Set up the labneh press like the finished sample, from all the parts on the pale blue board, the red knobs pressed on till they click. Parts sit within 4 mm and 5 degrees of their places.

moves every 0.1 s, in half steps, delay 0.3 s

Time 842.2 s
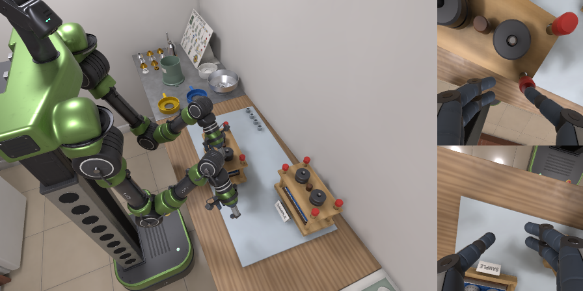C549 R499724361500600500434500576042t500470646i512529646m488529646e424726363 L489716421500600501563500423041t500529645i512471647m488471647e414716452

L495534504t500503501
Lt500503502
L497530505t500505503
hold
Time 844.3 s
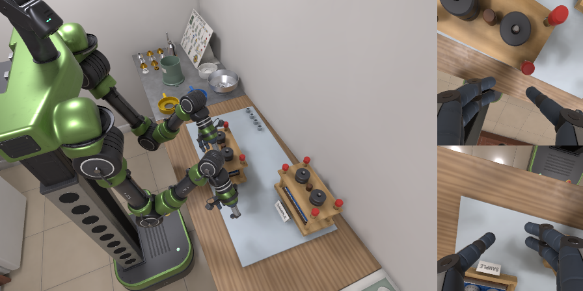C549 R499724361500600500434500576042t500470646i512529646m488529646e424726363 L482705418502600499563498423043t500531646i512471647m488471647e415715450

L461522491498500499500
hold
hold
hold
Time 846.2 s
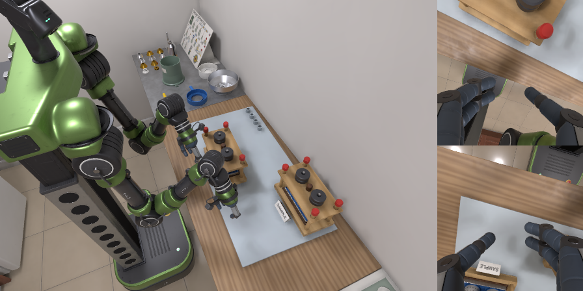C549 R499724361500600500434500576042t500470646i512529646m488529646e424726363 L466706412504600497563495423041t500530646i512471647m488471647e404719449

hold
hold
hold
hold
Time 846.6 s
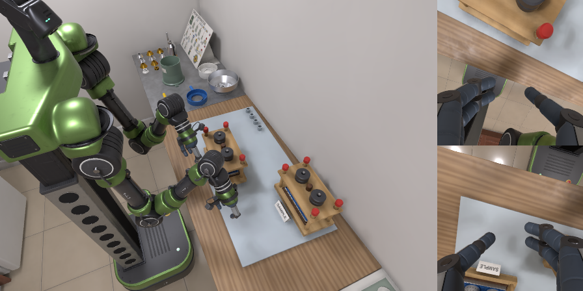C549 R499724361500600500434500576042t500470646i512529646m488529646e424726363 L466706412504600497563495423041t500530646i512471647m488471647e404719449

done
